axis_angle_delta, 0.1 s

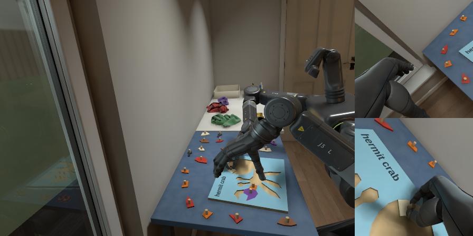R 474 -31 28, 2 0 -100, 96 28 2, 2, tips 15 35 124, 16 60 125, 6 45 63, -10 43 55, -22 42 51. L 420 420 282, 0 0 -100, -98 19 0, 96, tips 15 12 123, 21 -106 124, 4 -106 125, -13 -107 122, -28 -104 102. Base. Camera 407 981 639, 29 -91 -30, -96 -27 -11

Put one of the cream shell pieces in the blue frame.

right position: 0.0 0.0 0.2; rotation: 0.16 0.90 -0.41 0.1; gripper: 0.5; thumb: 0.0 -0.2 0.0; index: -0.1 0.2 0.0; middle: 0.0 0.0 0.0; ring: 0.0 -0.1 0.0; little: 0.1 0.0 0.0
left position: 0.0 0.0 0.0
base: 0.0 0.0 0.0
